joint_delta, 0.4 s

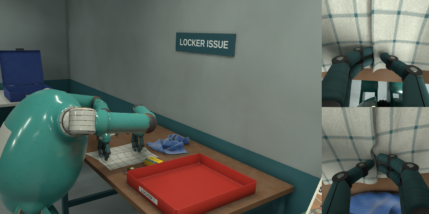R joints 101 20 -70 73 79 -88 -18, 509 74 817, 0 2 -100, -1 100 2, 5, tips 0 -11 145, 12 12 147, -12 11 146. L joints 90 45 -73 135 -105 94 19, 298 66 817, 1 2 -100, 0 -100 -2, 13, tips 0 18 146, 12 -12 147, -12 -12 147. Torso joints 417. Base. Camera -361 -1403 1472, 55 80 -23, 83 -56 3

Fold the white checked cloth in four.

R498499499497499503498495t500507500i500491500m500493500 L499499496497499502499487t500492500i500508500m500508500 B500500500
